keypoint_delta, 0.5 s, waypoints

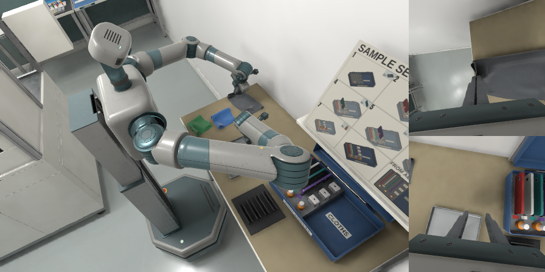R 101 976 677, 29 95 12, 41 0 -91, 51. L 13 1044 1185, -20 89 41, 43 46 -78, 2. Base. Camera 1078, -14 77 63, 98 18 0

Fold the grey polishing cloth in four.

L518517468473464554479460542 B500500500
